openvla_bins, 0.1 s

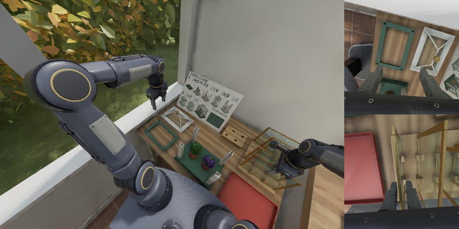R 481 267 551, -1 65 76, 68 -55 48, 16. L -72 -61 639, 0 63 77, 58 -63 51, 68. Base. Camera 740, 0 -64 -77

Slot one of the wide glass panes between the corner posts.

128 128 128 128 128 128 1 128 128 128 128 128 128 159 128 128 128
